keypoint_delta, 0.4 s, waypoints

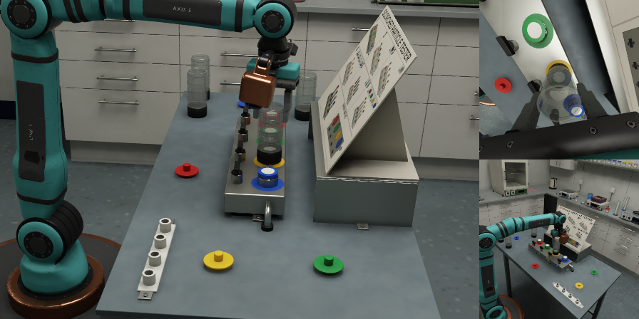R 84 575 1408, 0 100 0, 96 0 -29, 58. Base. Camera 753, 1 44 90, 100 -2 0

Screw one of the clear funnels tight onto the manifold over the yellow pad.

R500500500484501508517501493 B500500500
